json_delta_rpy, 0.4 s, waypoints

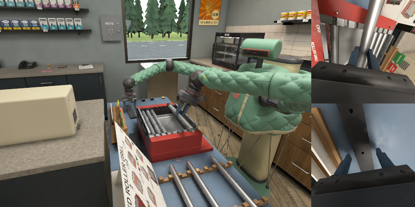R 891 -351 33, 0 1 -100, -100 -7 0, 70. L 693 162 203, 45 0 -89, 89 0 45, 24. Base. Camera 1038 898 613, -26 -88 -40, -96 28 0

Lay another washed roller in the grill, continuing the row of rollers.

{"right": {"position": {"x": 0.1, "y": -1.1, "z": -0.7}, "rotation": {"roll": -0.3, "pitch": -0.4, "yaw": -0.1}}, "left": {"position": {"x": 47.7, "y": -98.3, "z": -29.0}, "rotation": {"roll": -0.2, "pitch": -8.8, "yaw": -0.3}, "grip": 0.00}}
